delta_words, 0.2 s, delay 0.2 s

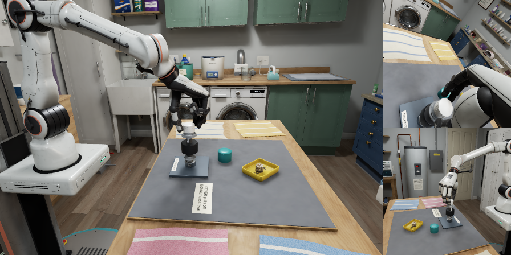R -19 282 783, 1 100 -1, 79 0 61, 53, tips 22 30 177, 34 104 179, 9 103 178, -14 57 94, -30 55 84. Camera 1331, -1 35 94, 100 3 0

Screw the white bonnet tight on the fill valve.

R right 1 down 1 away 2 tipaway 1 ccw 40 close 1t500500500i500500500m500500500r500500499l500500500
